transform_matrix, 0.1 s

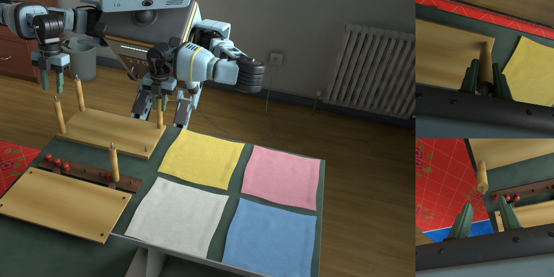R 510 -181 215, 20 0 -98, -1 100 0, 42. L 354 139 118, 5 0 -100, -3 100 0, 21. Base. Camera 1453 595 981, -74 -18 -65, -29 96 7
right matrix: -0.979 -0.013 0.203 0.510 -0.013 1.000 0.001 -0.181 -0.203 -0.002 -0.979 0.215; gripper: 0.042
left matrix: -0.998 -0.033 0.052 0.354 -0.033 0.999 -0.001 0.139 -0.052 -0.003 -0.999 0.118; gripper: 0.021
base: 0.000 0.000 0.000

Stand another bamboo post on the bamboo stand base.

right matrix: -0.979 -0.013 0.202 0.510 -0.013 1.000 0.001 -0.181 -0.202 -0.002 -0.979 0.214
left matrix: -0.998 -0.034 0.047 0.354 -0.034 0.999 -0.010 0.139 -0.047 -0.011 -0.999 0.115; gripper: 0.000
